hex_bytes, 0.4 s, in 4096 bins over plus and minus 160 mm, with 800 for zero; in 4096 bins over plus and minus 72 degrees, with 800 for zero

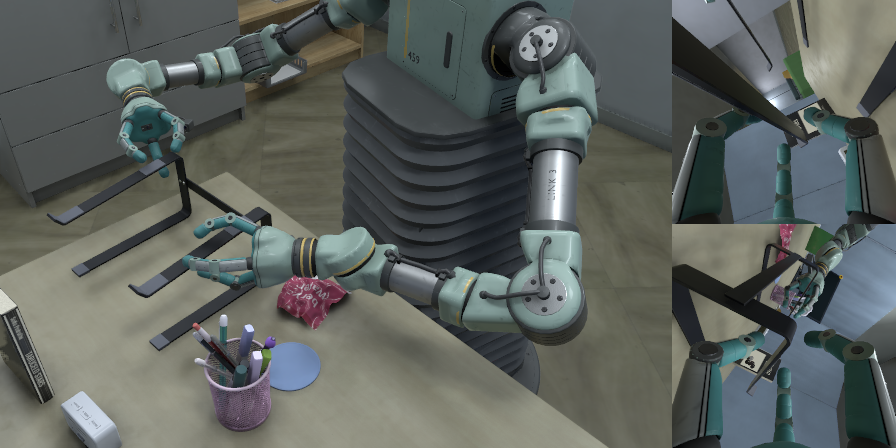R -316 661 1009, 41 18 -89, 0 -98 -20, 52, tips 0 -33 146, 30 17 146, -30 17 147. L -203 672 756, -99 10 14, 11 99 5, 52, tips 0 34 146, 30 -17 147, -29 -17 147. Camera 803, 0 63 78, 100 -1 0

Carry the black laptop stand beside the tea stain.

80989761F800800800A1D800800800800800800800800800811769626800800800A1E800800800800800800800800800
